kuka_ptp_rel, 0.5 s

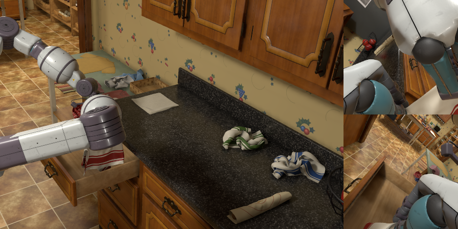R joints -32 141 58 119 105 -30 -18, 627 0 964, 14 -1 -99, 11 99 0, 0, tips 20 48 154, 31 64 155, 5 62 155. L joints -30 147 48 104 -52 16 140, 759 3 963, 25 -8 -96, -20 97 -14, 0, tips 21 -51 153, 31 -65 156, 6 -57 153. Torso joints 384. Base. Camera -58 -1414 1957, 56 68 -47, 79 -61 6

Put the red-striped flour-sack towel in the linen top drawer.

R: PTP_REL {A1 3.27, A2 0.21, A3 -1.16, A4 0.90, A5 -0.19, A6 0.94, A7 0.77}
L: PTP_REL {A1 2.96, A2 -0.09, A3 -0.74, A4 1.26, A5 -1.79, A6 -1.10, A7 1.82}
SET_torso({t1 -42.2})
